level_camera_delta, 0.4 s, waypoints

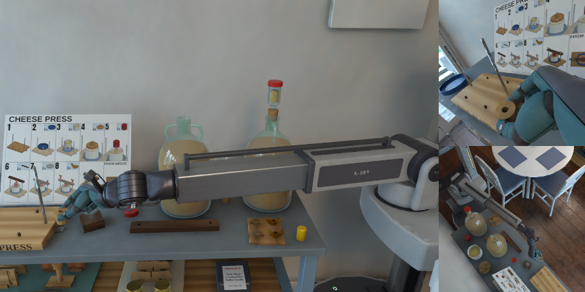R -401 509 767, -78 56 -28, -33 1 94, 9, tips 17 24 122, 19 64 123, 7 33 70, -8 28 65, -17 31 57. Base. Camera 618, 1 38 93, 100 -1 0

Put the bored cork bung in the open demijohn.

R501399500500500500491t503522493i501478492m500500500r500500499l501500501 B500500500
